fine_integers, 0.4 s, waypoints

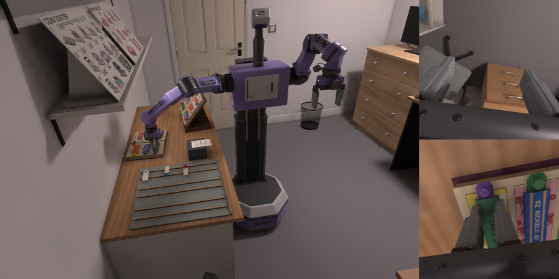R 155 -672 46, 0 0 -100, -7 -100 0, 20. L 589 140 410, 0 0 -100, 0 100 0, 94. Base. Camera 1563 -453 884, -86 7 -51, 13 99 -8
15517,-67183,4569,-31368,1036,-12,2019,58900,13990,40998,-5,31415,-17,9400,0,0,0

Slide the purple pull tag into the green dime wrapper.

15635,-67170,5345,-31432,1063,0,2020,58869,13765,41008,-11,31411,-7,9400,-8,0,-13
